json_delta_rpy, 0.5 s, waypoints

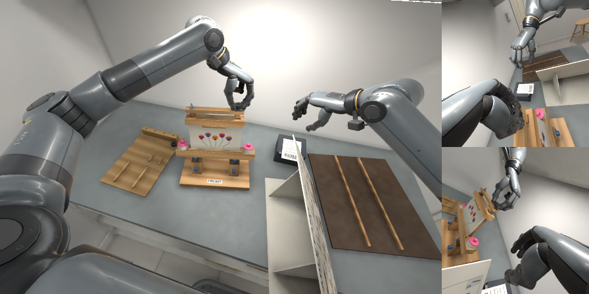R 624 -96 298, 15 21 -97, 58 77 26, 34, tips 17 22 123, 26 72 125, 6 73 125, -15 72 121. L 605 113 328, -18 -4 -98, -59 80 8, 17, tips 18 -31 123, 25 -64 124, 6 -66 124, -13 -40 61. Base. Head 17 49. Camera 124 22 685, 63 19 -75, 29 -96 0

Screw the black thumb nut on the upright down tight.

{"right": {"position": {"x": 0.4, "y": 0.4, "z": -0.2}, "thumb": {"thumb_x": 0.0, "thumb_y": -0.8, "thumb_z": 0.0}, "index": {"index_x": -0.2, "index_y": 0.0, "index_z": 0.0}, "middle": {"middle_x": 0.0, "middle_y": 0.1, "middle_z": 0.0}, "ring": {"ring_x": -0.2, "ring_y": 0.4, "ring_z": 0.0}}, "left": {"position": {"x": 1.6, "y": 0.2, "z": 0.1}, "rotation": {"roll": -3.9, "pitch": -1.7, "yaw": -20.6}, "grip": 0.21, "thumb": {"thumb_x": 0.1, "thumb_y": 1.4, "thumb_z": 0.1}, "index": {"index_x": 0.1, "index_y": -2.1, "index_z": 0.1}, "middle": {"middle_x": 0.0, "middle_y": -1.1, "middle_z": 0.1}, "ring": {"ring_x": 0.0, "ring_y": 0.0, "ring_z": 0.5}}}
